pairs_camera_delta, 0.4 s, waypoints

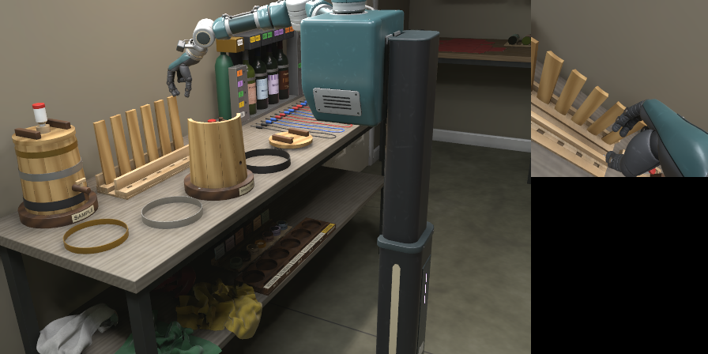R -279 -280 1837, 2 93 38, -86 -18 49, 30, tips 15 24 125, 24 69 126, 6 69 126, -10 40 66, -22 39 60. Base. Camera 676, -4 -93 -37

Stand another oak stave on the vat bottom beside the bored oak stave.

position x=+1 y=+0 z=-2 rotation rx=+0.0 ry=+0.8 rz=+0.1 thumb thumb_x=+0 thumb_y=+1 thumb_z=+0 index index_x=+0 index_y=+0 index_z=+0 middle middle_x=+0 middle_y=+0 middle_z=+0 ring ring_x=+0 ring_y=+0 ring_z=-1 little little_x=+0 little_y=+0 little_z=+0 | base forward=+24 left=-16 turn_left=-0.2
